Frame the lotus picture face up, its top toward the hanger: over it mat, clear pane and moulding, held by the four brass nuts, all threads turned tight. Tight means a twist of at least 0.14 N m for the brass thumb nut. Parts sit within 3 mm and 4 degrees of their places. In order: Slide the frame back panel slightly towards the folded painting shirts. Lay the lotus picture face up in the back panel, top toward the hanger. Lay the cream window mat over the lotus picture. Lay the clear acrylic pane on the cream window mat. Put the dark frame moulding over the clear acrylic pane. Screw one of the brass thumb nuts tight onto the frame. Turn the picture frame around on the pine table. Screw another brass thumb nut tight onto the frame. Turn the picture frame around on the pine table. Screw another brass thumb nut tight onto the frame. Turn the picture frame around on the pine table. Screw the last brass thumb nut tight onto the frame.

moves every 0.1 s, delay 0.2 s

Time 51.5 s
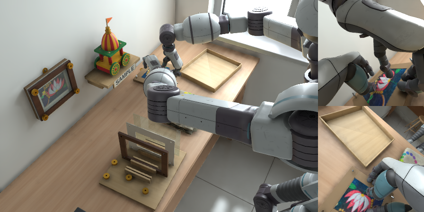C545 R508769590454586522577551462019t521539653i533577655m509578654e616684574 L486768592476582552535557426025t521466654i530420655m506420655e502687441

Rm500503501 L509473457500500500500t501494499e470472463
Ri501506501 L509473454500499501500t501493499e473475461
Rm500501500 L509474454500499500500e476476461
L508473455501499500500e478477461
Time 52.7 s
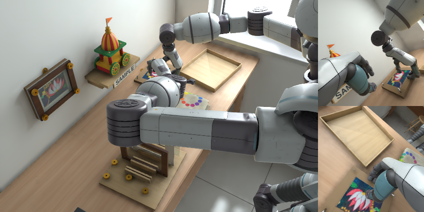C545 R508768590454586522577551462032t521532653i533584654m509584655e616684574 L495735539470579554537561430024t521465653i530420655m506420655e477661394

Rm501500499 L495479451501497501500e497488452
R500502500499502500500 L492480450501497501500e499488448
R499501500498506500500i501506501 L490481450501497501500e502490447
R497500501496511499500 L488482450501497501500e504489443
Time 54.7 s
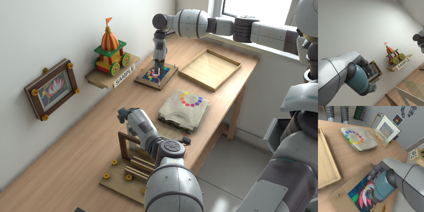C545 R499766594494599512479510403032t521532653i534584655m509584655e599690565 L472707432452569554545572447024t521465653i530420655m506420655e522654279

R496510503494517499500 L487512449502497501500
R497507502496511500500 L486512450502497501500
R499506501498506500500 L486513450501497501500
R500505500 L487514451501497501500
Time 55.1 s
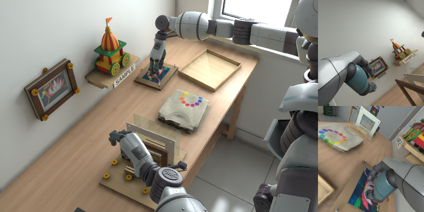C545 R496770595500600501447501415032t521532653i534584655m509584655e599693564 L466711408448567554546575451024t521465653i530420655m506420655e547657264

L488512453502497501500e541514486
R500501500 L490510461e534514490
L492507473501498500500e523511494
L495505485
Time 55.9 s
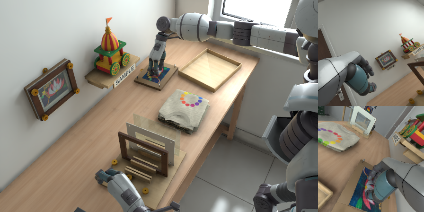C545 R496771595500600500445500417032t521532653i534584655m509584655e599693564 L459718381445564553547577456024t521465653i530420655m506420655e567663258

hold
R500503500
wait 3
R500502500
R499502500
Rm501501499
R498502500
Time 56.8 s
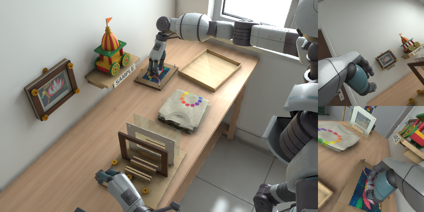C545 R496771595500600500445500417032t521532653i534584655m509584655e599693564 L459718381445564553547577456024t521465653i530420655m506420655e567663258

hold
R499502501
R500503502t500500499
R499503500
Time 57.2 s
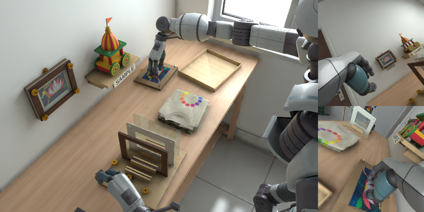C545 R496771595500600500445500417032t522532653i534584655m510585654e598693564 L459718381445564553547577456024t521465653i530420655m506420655e567663258

R498503497
R499503497
R501503500t500505500i499498500m499498500
Rt501510498i499495499m499496499
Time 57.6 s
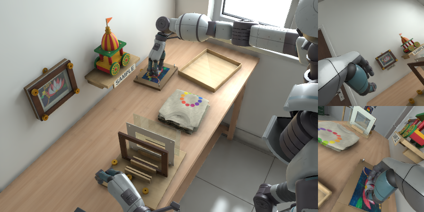C545 R495771595500600500445500417032t522532652i534584654m510585654e598693563 L459718381445564553547577456024t521465653i530420655m506420655e567663258

Rt501515497i499493498m499494498
Rt501511498i499494499
Rt500502500i500499500m500498500
Rt499487503i501507502m500505502
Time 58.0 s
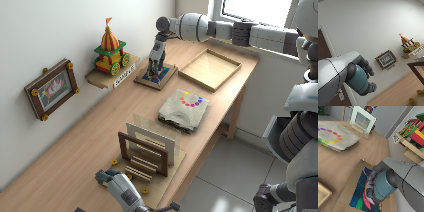C545 R496771595500600500445500417020t522540651i533580653m509581653e598693563 L459718381445564553547577456024t521465653i530420655m506420655e567663258

Ri501509502
R500501500t499492502i501505502m500501501
R501499500t500501500i500499500
R501495499t500509499i500495499m500495499
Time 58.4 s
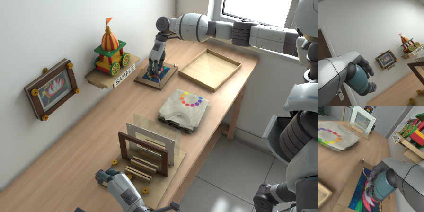C545 R496771595500600500445500417025t522537652i533582654m509583654e598693564 L459718381445564553547577456024t521465653i530420655m506420655e567663258

R502486498t501515497i499493498m500494498
R503478497t499497501i500500501m500500501
R504473493i500503501e517489511
R504471487t499490502
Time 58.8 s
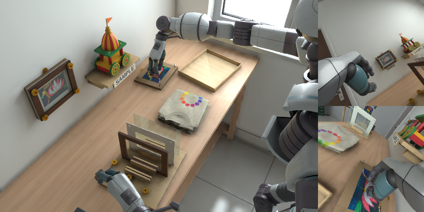C545 R496769594500600500445500417016t522543652i533579654m509579653e601693565 L459718381445564553547576456024t521465653i530420655m506420655e567663258

R502468479
R501478479
R500490489
hold
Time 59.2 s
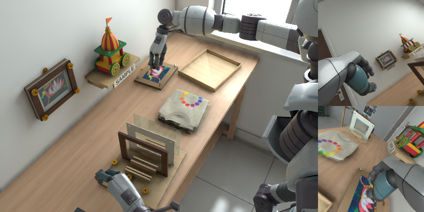C545 R497756589500600500445500417025t521535653i533581655m509581655e609689570 L459718381445564553547577456024t521465653i530420655m506420655e567663258

hold
R499496494500500500500
R499490486
R499482475500499500500
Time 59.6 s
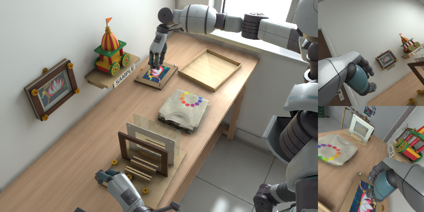C545 R497754586500600500445500417025t521535653i533582655m509581655e610688571 L459718381445564553547577456024t521465653i530420655m506420655e567663258

R499477466500499500500
R498473459500499500500
R497472456e508492505
R497471455499499500500e505491504
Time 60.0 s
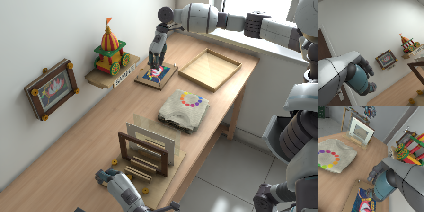C545 R497747577500600501445501416025t521535653i533582655m509581655e614687572 L459718381445564553547577456024t521465653i530420655m506420655e567663258

R497472455499498500500e501492503
R497473454e498494502
R497474454e496494501
R497474453499499500500e494494500
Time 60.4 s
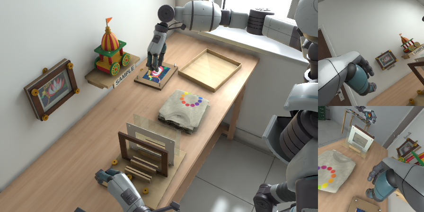C545 R496735558500600501447501415026t521535653i533582655m509581655e617684574 L459718381445564553547577456024t521465653i530420655m506420655e567663258

R497476452499498500500e492495499
R497479451e489496498
R496480451499499500500e487496497
R496482451499499500500e485497496
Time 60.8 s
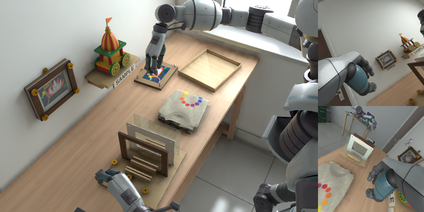C545 R495724538500600501448501414026t521535653i533582655m509581655e614681574 L459718381445564553547577456024t521465653i530420655m506420655e567663258

R497484450e483498494
R497487448499499500500e482499493
R497489448499498500500e480498492
R497493447
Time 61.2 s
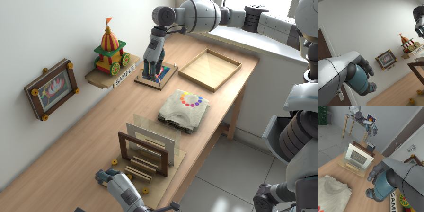C545 R493716517500600500449500414026t521535653i533582655m509581655e608680573 L459718381445564553547576456024t521465653i530420655m506420655e567663258

R496494448500499500500
R496497447500499500500
R496499446e474501487
R496501447499499500500e474501486
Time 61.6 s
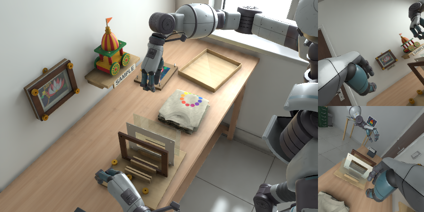C545 R492712494500600500451500413026t521535653i533582655m509581655e599680569 L459718381445564553547576456024t521465653i530420655m506420655e567663258

R496502447499498501500
R497505447
R497507448500499500500
R497511455500499500500
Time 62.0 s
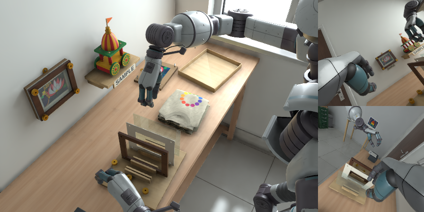C545 R490713472500600500453500412026t521535653i533582655m509581655e588680562 L459718381445564553547576456024t521465653i530420655m506420655e567663258

R497515463e482507484
R498517477
R500514489
R500509497
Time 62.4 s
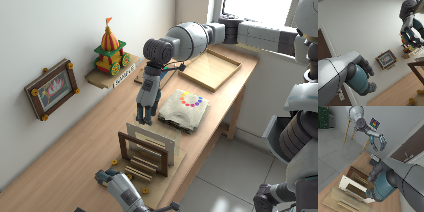C545 R489717452500600501454501411026t521535653i533582655m509581655e577683554 L459718381445564553547576456024t521465653i530420655m506420655e567663258

hold
hold
hold
hold
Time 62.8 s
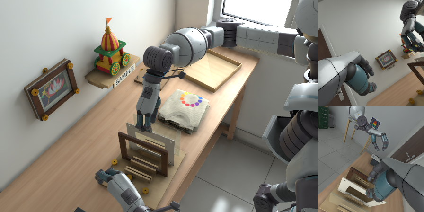C545 R489721449500600500454500411026t521535653i533582655m509581655e576685552 L459718381445564553547576456024t521465653i530420655m506420655e567663258

hold
R501499500
R501499499
hold
hold
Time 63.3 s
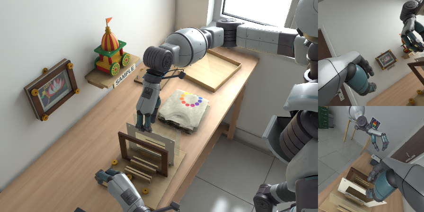C545 R489721449500600500454500411026t521535653i533582655m509581655e577685552 L459718381445564553547576456024t521465653i530420655m506420655e567663258

hold
R500504501
R499510501
R499518502
R499523502
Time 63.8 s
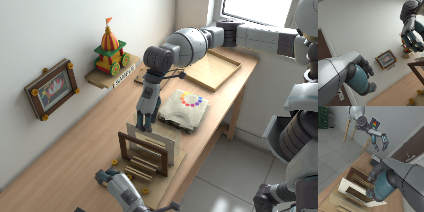C545 R489721449500600500454500411026t521535653i533582655m509581655e577686552 L459718381445564553547577456024t521465653i530420655m506420655e567663258

R499524501
R499521501
R500515500
R500510500
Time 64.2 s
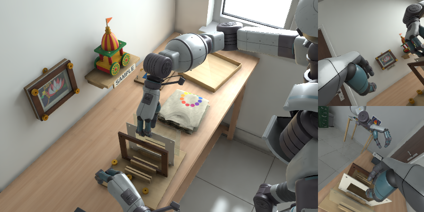C545 R489730450500600500454500411026t521535653i533582655m509581655e578690551 L459718381445564553547576456024t521465653i530420655m506420655e567663258

hold
hold
R500500500
hold
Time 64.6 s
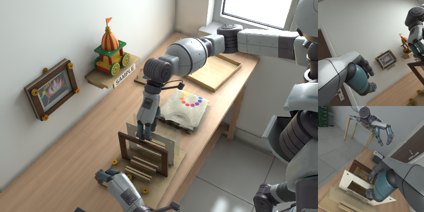C545 R489735450500600500454500411026t521535653i533582655m509581655e579693551 L459718381445564553547576456024t521465653i530420655m506420655e567663258

Rt500502500i500498500m500498500
Rt500505500i500495500m500494500
hold
Rt500505500i500495500m500494500
Rt500504500i500495500m500494500
